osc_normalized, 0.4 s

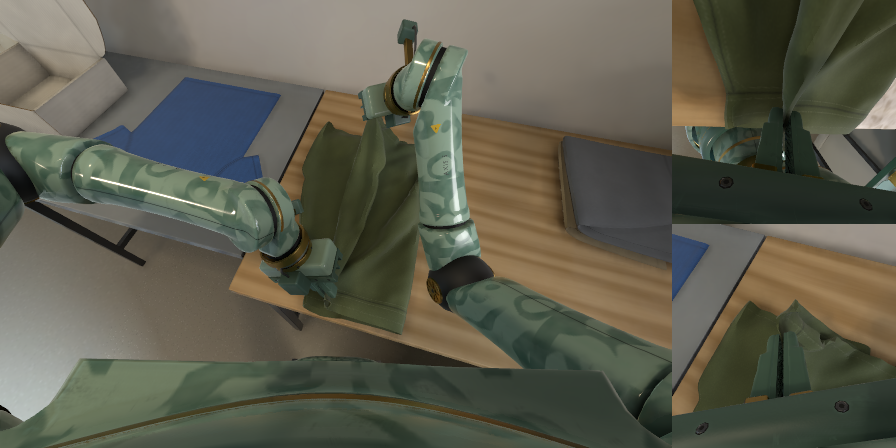R 637 -68 925, 67 24 -70, 34 -94 1, 2. L 286 19 822, -19 -39 -90, -10 -90 42, 5. Base. Camera 168 2 1269, 49 1 -87, 2 -100 0

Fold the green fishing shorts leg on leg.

[0.079, 0.251, -0.228, 0.005, 0.145, -0.086, 1.00, 0.001, 0.020, -0.024, -0.010, 0.000, 0.001, 1.00, 0.000, 0.000, 0.000]
